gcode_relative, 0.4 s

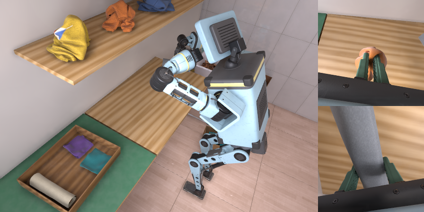R 540 -285 182, 0 0 -100, -38 93 0, 50. L 454 50 353, 67 1 -75, -10 -99 -10, 11. Base. Camera -6 1126 1149, 31 -65 -69, -85 -51 10

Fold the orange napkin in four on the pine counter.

T1 G91 G1 X-9.1 Y34.3 Z0.8 A0.0 B0.0 C15.5 S44.1
T2 G91 G1 X8.4 Y55.0 Z2.0 A0.1 B-0.9 C-0.1 S6.3
